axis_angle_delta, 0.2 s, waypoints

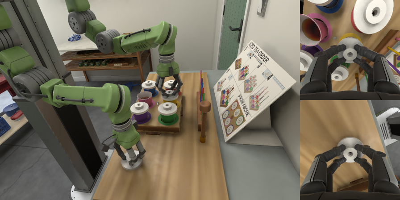R 378 -250 36, 0 0 -100, -86 50 0, 21, tips 18 -18 146, 18 20 146, -18 18 146, -18 -18 146. L 488 43 127, 0 0 -100, 90 44 0, 18, tips 19 16 145, 18 -17 145, -18 -17 145, -18 16 144. Base. Camera 579 -597 524, -23 80 -55, 97 20 -12

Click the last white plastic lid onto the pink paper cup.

right position: 0.0 0.0 0.5; rotation: 0.43 -0.90 0.09 0.1; gripper: 0.3; thumb: 0.0 0.7 -0.3; index: 0.0 -1.2 -0.4; middle: 0.0 -0.9 -0.4; ring: 0.0 1.0 -0.4
left position: 0.1 0.0 0.0; rotation: -0.63 0.76 0.15 0.1; gripper: 3.5; thumb: -0.1 1.0 0.1; index: 0.0 -0.7 0.1; middle: 0.0 -0.9 0.1; ring: 0.0 1.0 0.2
base: 0.0 0.0 0.0
